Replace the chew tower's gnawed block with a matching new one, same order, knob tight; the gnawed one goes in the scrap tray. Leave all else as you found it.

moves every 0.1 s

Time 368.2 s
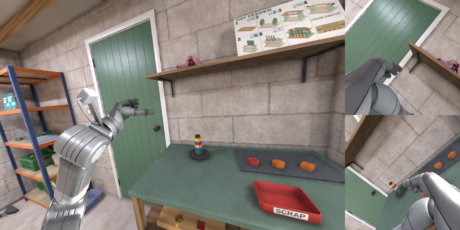C510 R578551281423507563563497577096t515488623i521606624m504606625r487607622l472604602e605616190 L471511360575498566562536430096t515512623i521394624m504394625r487393622l472396602e407584329 E544503

R500499499 L500499499
E490509
E465530
E432559
E401586
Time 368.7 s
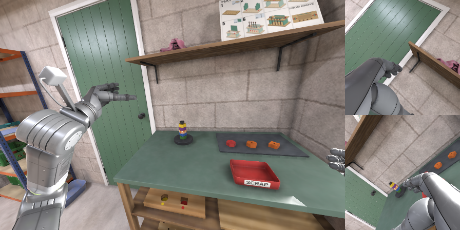C519 R569547293413507549549497587096t515488623i521606624m504606625r487607622l472604602e610612208 L450507352563498578573536442096t515512623i521394624m504394625r487393622l472396602e392581311 E534511

E383601
E381602
E399587
E431559
hold
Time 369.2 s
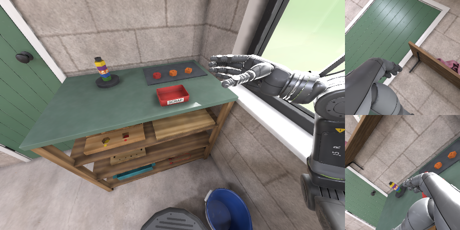C547 R528537319400507499499497600096t515488623i521606624m504606625r487607622l472604602e606602267 L395497312516498599592536486096t515512623i521394624m504394625r487393622l472396602e366570247 E504537

hold
hold
hold
hold
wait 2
B503503501
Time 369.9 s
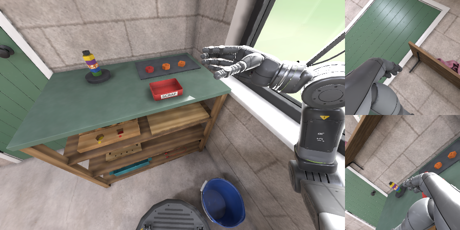C549 R525536320400507496496497600096t515488623i521606624m504606625r487607622l472604602e605601270 L393496309513498599593536489096t515512623i521394624m504394625r487393622l472396602e365570243 E502539

B508509503
B516518507
B524527510
L496502504 B530534513
B535540515
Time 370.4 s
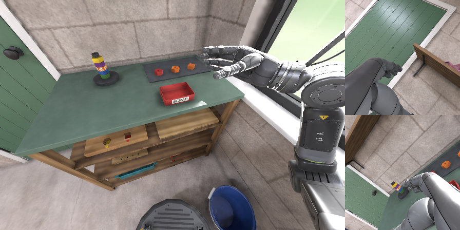C549 R524536320400507496496497600096t515488623i521606624m504606625r487607622l472604602e607601268 L393496309513498599593536489096t515512623i521394624m504394625r487393622l472396602e367570242 E502539

B539545517
B542549518
B543550518
B544550518
B542548518
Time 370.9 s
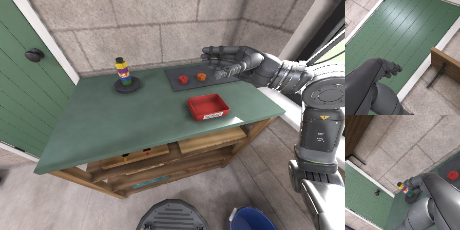C549 R525536320400507496496497600096t515488623i521606624m504606625r487607622l472604602e608601267 L393496309513498599593535489096t515512623i521394624m504394625r487393622l472396602e368569241 E502539

B540546517
B536542516
B531536514
B525528511
B519521507
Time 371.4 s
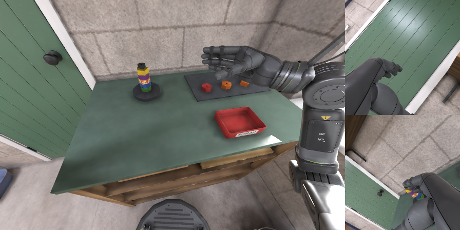C549 R525536320400507496496497600096t515488623i521606624m504606625r487607622l472604602e607601268 L393496308513498599593535489096t515512623i521394624m504394625r487393622l472396602e367569241 E502539

B511512504
R503499498
hold
hold
hold
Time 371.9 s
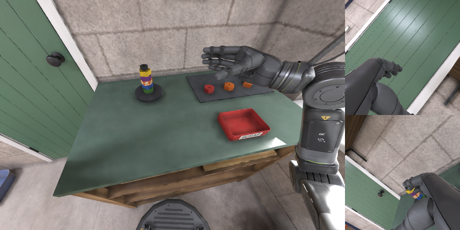C549 R525536320400507496496497600096t515488623i521606624m504606625r487607622l472604602e605601270 L393496308513497599593536489096t515512623i521394624m504394625r487393622l472396602e365569243 E502539

hold
hold
hold
hold
hold
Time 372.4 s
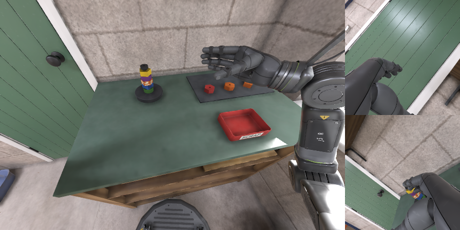C549 R525536320400507496496497600096t515488623i521606624m504606625r487607622l472604602e605601270 L393496309513498599593536489096t515512623i521394624m504394625r487393622l472396602e365569243 E502539

Re512492495
Re526480488
Re533472484
Re532469484
Re529468484
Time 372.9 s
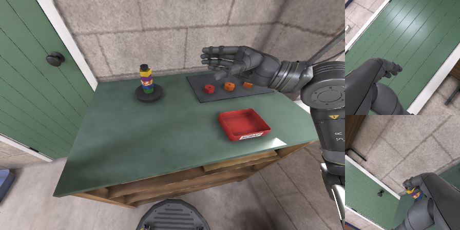C549 R525536320400507496496497600096t515488623i521606624m504606625r487607622l472604602e617591265 L393496309513498599593536489096t515512623i521394624m504394625r487393622l472396602e365569243 E502539

Re525467485
Re521467486
Re518469487
Re515470488
Re512472489
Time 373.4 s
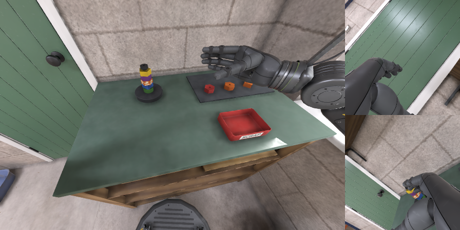C549 R525536320400507496496497600096t515488623i521606624m504606625r487607622l472604602e628574257 L393496309513498599593536489096t515512623i521394624m504394625r487393622l472396602e365569243 E502539

Re509473491
Re507475492
Re505477493
Re504478493
Re503480494
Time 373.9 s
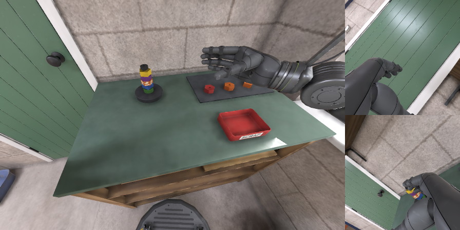C549 R525536320400507496496497600096t515488623i521606624m504606625r487607622l472604602e632561253 L393496309513498599593536489096t515512623i521394624m504394625r487393622l472396602e365570243 E502539

hold
hold
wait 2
Li499500500m500504500
Li498500500m500524497r500516501l500505502
Li496500500m501550480r500543492l502529507
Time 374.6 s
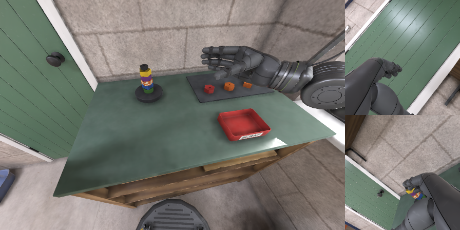C549 R525536320400507496496497600096t515488623i521606624m504606625r487607622l472604602e632558252 L393496309513498599593536489096t515512623i520394624m504402625r487397622l472397603e365570243 E502539

Li495500500m502554456r502562465l506558491
Lm502533457r503547448l507558463
Lm501511475l505531455
Lm500503493r501503481l501506468
Lm500501495
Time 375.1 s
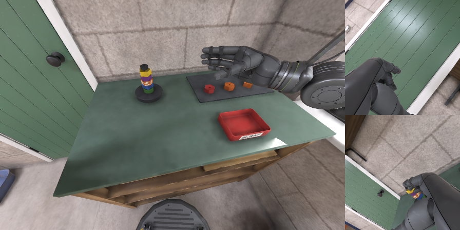C549 R525536320400507496496497600096t515488623i521606624m504606625r487607622l472604602e632559252 L393496309513498599593536489071t515512623i515396624m506456579r490461570l479461564e365570243 E502539

Lr500499496l500500495
Ri499500500m500496500 Ll500500498
Ri497500500m500476497r500484501l500495502 Lr500500498
Ri496500500m501450480r500456492l502471507 Lr500500499
Ri495500500m502446456r502438465l506442491
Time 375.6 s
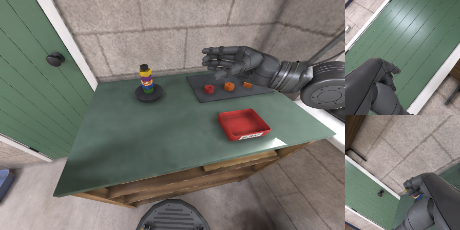C549 R525536320400507496496497600089t515488623i518605624m504578620r487586622l472594606e632559252 L393496309513498599593536489071t515512623i515396624m506456574r490460567l479461560e365570243 E502539

Rm502467457r503454448l507442463
Rm501489475l505469455
Rm500497493l501494468
Rm500499495
Rr500500495l500500495
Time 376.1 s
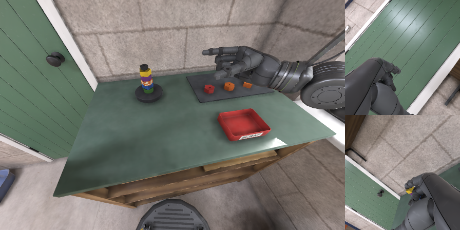C549 R525536320400507496496497600072t515488623i515605624m506544577r490540570l479539562e632559252 L393496309513498599593536489071t515512623i515396624m506456574r490460566l479461560e365570243 E502539

Rl500500498
Rr500500498 Le501503505
Rr500500499e501496499 Le503505511
Le504506514
Rt500505502i500489502 L502500501499501501500t500495501i500505501e505506514
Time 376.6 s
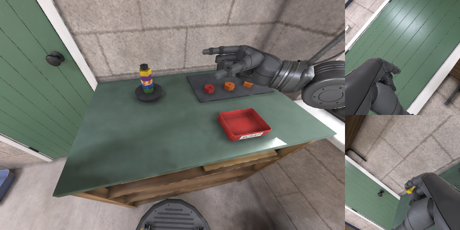C549 R525536320400507496496497600072t515488623i515605624m506544574r490540566l479539560e632557251 L393496308513498599593536489071t515512623i515396624m506456574r490460566l479461560e366571247 E502539

R500501501500501499500t500511502i500483502 L505502503499503503500t500489501i500511501e505510511
R500502502500501498500i500485501 L509504507498505506500t500488501i500511500e505512510
R499502502499501498500t500512500i500496500 L512507511497508509500t500487500i500507499e506514508
R500502503499502498500t500505500 L515508514496510511500t500488500i500508499
R500503504500502497500t500510501i501488500m500500499r500501499l500500499 L518510516495512512500t500498500i500502500
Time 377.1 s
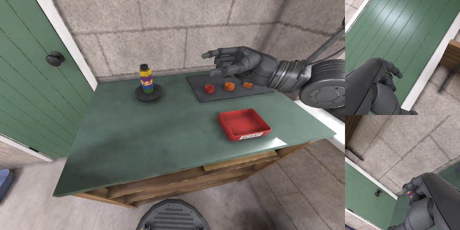C549 R524537322401510498498498600049t515503625i515590626m506544574r490540566l479539560e632557252 L398499313524505597586546477046t515495624i515411625m506456574r490460566l479461560e369577251 E502539

R499504504500502496500t500500499i500499500m500499500r500501500l501500500 L519510516494512513500t500487500i500515500m500500498r500500498l500500499
R499505504499503496500t500501499i500500499 L519510517495513514500t500498500i500503500m500501500r499500500l501500500
R498505505499503496500t500499499r500500501 L520510517495513514500t500496500i500503500m500500501r500500501
R498506506498503495500t500511500i501487499m500500499r500500499l500500499 L520510517495512513500m500500501r500500501
R498507507498503494500t500501500i500501500m500501500r500499500l499500500 L520510517494512513500t500499500
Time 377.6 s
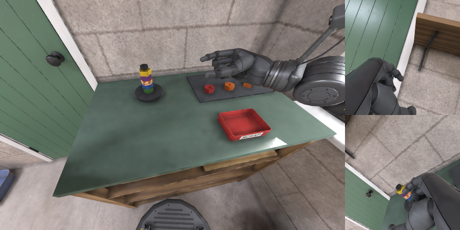C549 R524541325402518503503500600041t515507624i515584625m506543574r490540566l479539559e631556255 L409506322542523588564561454036t515489625i515418625m506457575r490460566l479461560e370580251 E502539

R499507507499504494500 L520510517494513513500
R498507507499504494500i499507500r500500501l500500501 L520510516495513514500
R498507506499504494500 L520509516495512514500
R498507507499504494500 L520509517495512513500
R498507507499504494500 L520509517495513513500
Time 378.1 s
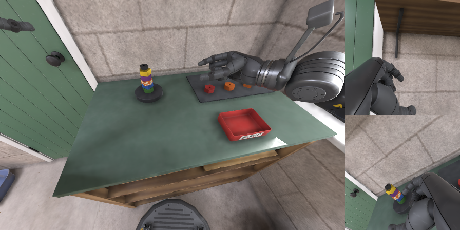C549 R522545329405529509510501599044t515506624i515587625m506544574r490540566l479539560e629555259 L421513332552544573534568435035t515488624i515419626m506456574r490460566l479461560e367571248 E502539

R499507507499504494500 L520510517495513513500
R499507507499504494500 L520510517495512513500
R498507507498504494500 L522510518495512513500
R498507508498504494500 L522509518495512513500
R498507507499504494500 L522509518495513514500
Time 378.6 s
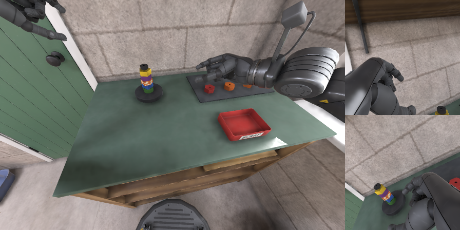C549 R521550334410540515517503598044t515506624i515587625m506544574r490540566l479539560e626554264 L432520341554563555501565424035t515488624i515419626m506456574r490460566l479461560e371567261 E502539

R498507506499504494500 L522510517495512514500
R498507506499504494500 L523510517495512514500
R499506507499504494500 L522509516495512514500
R498506507499504494500 L522509516495512513500
R498507507499504494500 L522510517494513513500
